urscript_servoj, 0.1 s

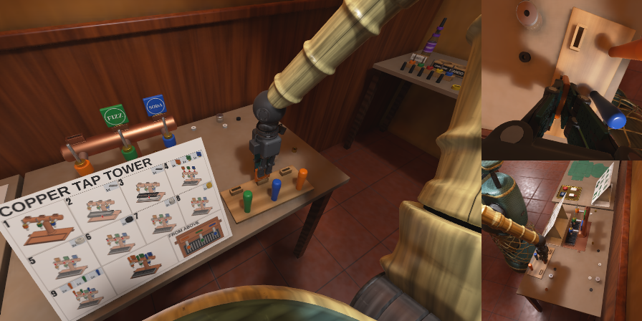R joints 153 28 5 130 -52 -34 -55, 557 -303 799, 0 0 -100, -100 -6 0, 9. Torso joints 469. Base. Camera 126 -33 1322, 66 -29 -69, -40 -92 0
servoj([2.6747, 0.4803, 0.0813, 2.2612, -0.9156, -0.6014, -0.9600])
rq_move(235)
set_torso([0.469])
set_base([0.000, 0.000, 0.0000])

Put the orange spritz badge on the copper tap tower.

servoj([2.6862, 0.4848, 0.0836, 2.2611, -0.9084, -0.6146, -0.9661])
rq_move(255)
set_base([0.000, 0.000, 0.0003])
